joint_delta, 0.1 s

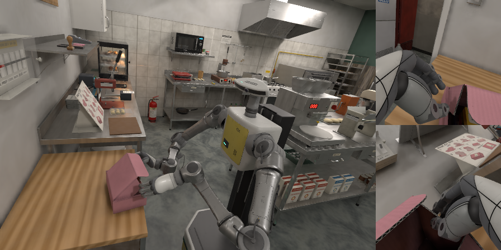R joints 33 32 -66 99 -54 -85 172, 672 -120 113, 94 32 -8, 33 -90 28, 0, tips 18 48 131, 26 65 137, 6 60 134, -12 54 129. L joints 36 51 -55 133 -1 -76 131, 617 131 157, 50 -58 -64, -81 -57 -12, 25, tips 15 -30 134, 25 -71 135, 7 -71 136, -12 -75 131. Torso joints 647. Base. Camera 731 831 785, -33 -85 -40, -94 31 13

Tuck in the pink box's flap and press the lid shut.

R500501499499500503501500t501527485i496479492m500490495r500501500 L519539512492557590449505t500502500i500498500m500499500r500499500 T501 B500500500
